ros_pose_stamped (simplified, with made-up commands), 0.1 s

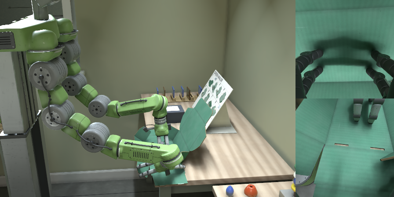R 512 -122 795, -8 73 -67, 99 16 5, 126, tips 20 -103 126, 18 103 128, -18 103 128, -18 -99 131. L 546 49 798, 11 -1 -99, 3 100 -1, 85, tips 18 55 146, 18 -47 146, -18 -50 147, -18 51 147. Base. Camera 373 -1387 1599, 6 94 -34, 100 -7 -2
right_pose: {position: {x: 0.5119, y: -0.1216, z: 0.7949}, orientation: {x: -0.585, y: -0.703, z: -0.280, w: 0.291}}
right_gripper: {position: 0.1261}
right_thumb: {thumb_x: 0.0200, thumb_y: -0.1030, thumb_z: 0.1261}
right_index: {index_x: 0.0184, index_y: 0.1031, index_z: 0.1280}
right_middle: {middle_x: -0.0184, middle_y: 0.1025, middle_z: 0.1284}
right_ring: {ring_x: -0.0184, ring_y: -0.0989, ring_z: 0.1308}
left_pose: {position: {x: 0.5461, y: 0.0493, z: 0.7983}, orientation: {x: 0.017, y: 0.998, z: -0.006, w: 0.053}}
left_gripper: {position: 0.0853}
left_thumb: {thumb_x: 0.0179, thumb_y: 0.0547, thumb_z: 0.1459}
left_index: {index_x: 0.0184, index_y: -0.0465, index_z: 0.1456}
left_middle: {middle_x: -0.0184, middle_y: -0.0504, middle_z: 0.1472}
left_ring: {ring_x: -0.0184, ring_y: 0.0507, ring_z: 0.1470}
base: {forward: 0.0000, left: 0.0000, turn_left: 0.000}

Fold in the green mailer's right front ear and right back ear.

right_pose: {position: {x: 0.5150, y: -0.1076, z: 0.7938}, orientation: {x: -0.632, y: -0.668, z: -0.307, w: 0.245}}
right_thumb: {thumb_x: 0.0170, thumb_y: -0.0994, thumb_z: 0.1278}
right_index: {index_x: 0.0184, index_y: 0.1028, index_z: 0.1283}
right_middle: {middle_x: -0.0184, middle_y: 0.1022, middle_z: 0.1282}
right_ring: {ring_x: -0.0184, ring_y: -0.0963, ring_z: 0.1322}
left_pose: {position: {x: 0.5417, y: 0.0492, z: 0.7872}, orientation: {x: 0.018, y: 0.998, z: 0.000, w: 0.052}}
left_gripper: {position: 0.0883}
left_thumb: {thumb_x: 0.0180, thumb_y: 0.0513, thumb_z: 0.1463}
left_index: {index_x: 0.0184, index_y: -0.0530, index_z: 0.1467}
left_middle: {middle_x: -0.0184, middle_y: -0.0508, middle_z: 0.1471}
